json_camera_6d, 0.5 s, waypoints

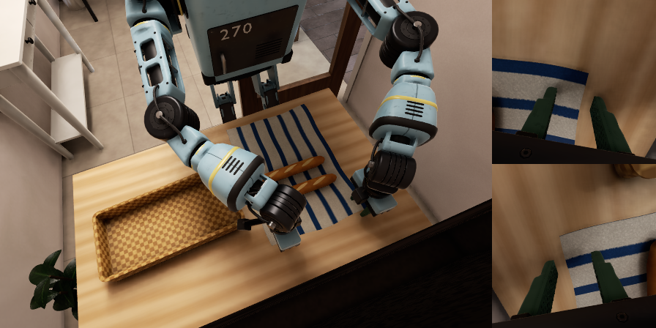R 88 185 686, 8 48 87, -34 -81 48, 41. L 318 114 725, 7 49 87, 33 81 -48, 41. Base. Camera 736, -7 -48 -87
{"right": {"position": [0.088, 0.185, 0.686], "rotation": [-0.937, 0.336, -0.100, -0.341, -0.810, 0.478], "gripper": 0.041}, "left": {"position": [0.318, 0.114, 0.725], "rotation": [0.941, -0.320, 0.109, 0.331, 0.811, -0.482], "gripper": 0.041}, "base": [0.000, 0.000, 0.000]}

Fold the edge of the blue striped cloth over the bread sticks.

{"right": {"position": [0.090, 0.193, 0.698], "rotation": [-0.937, 0.335, -0.102, -0.341, -0.807, 0.483], "gripper": 0.041}, "left": {"position": [0.318, 0.113, 0.725], "rotation": [0.941, -0.319, 0.109, 0.331, 0.811, -0.482], "gripper": 0.041}, "base": [0.000, 0.000, 0.000]}
